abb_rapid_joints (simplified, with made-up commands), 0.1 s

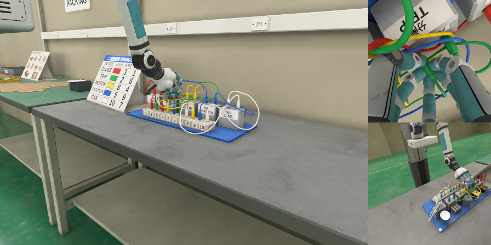R joints 0 66 94 -1 -36 0, 785 6 123, 83 2 -56, 56 2 83, 14, tips 0 -22 144, 11 -4 147, 7 9 146, -7 8 146, -10 -4 147. Torso joints 852. Camera -80 -672 302, 77 57 -29, 59 -80 2
MoveAbsJ [-0.1,65.6,93.9,-1.4,-35.7,0.1], v10, fine, tool0;
g_MoveTo 13.8;
Set_thumb [0.0,-22.0,144.3];
Set_index [11.4,-3.7,146.8];
Set_middle [7.5,9.0,146.0];
Set_ring [-7.1,8.3,146.0];
Set_little [-10.0,-3.7,147.1];
Set_torso [851.5];

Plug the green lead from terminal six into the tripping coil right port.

MoveAbsJ [-0.1,63.8,92.1,-2.1,-24.1,0.9], v80, fine, tool0;
g_MoveTo 15.3;
Set_thumb [0.0,-2.3,133.1];
Set_index [-21.8,7.4,118.4];
Set_middle [-12.7,-18.1,119.0];
Set_ring [13.4,-18.5,118.2];
Set_little [24.3,8.4,117.5];
